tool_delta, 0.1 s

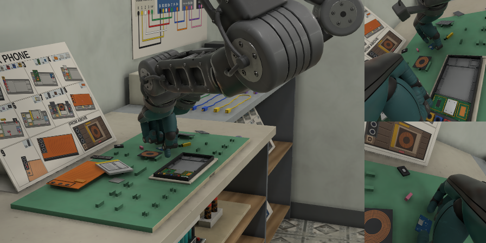R -53 406 1374, -4 100 -4, -59 0 80, 19, tips 16 23 106, 17 70 107, 6 43 74, -10 40 66. L -36 354 1162, 13 99 6, 38 0 -93, 0, tips 21 -44 81, 17 -47 124, 6 -43 75, -10 -40 66. Base. Camera 419, 0 24 97, 100 1 0

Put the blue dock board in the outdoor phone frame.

R500500505500500500499t500501500i500499500m499500500r500500500 Lt500500500i500499501m500500501r500500500 B500500500
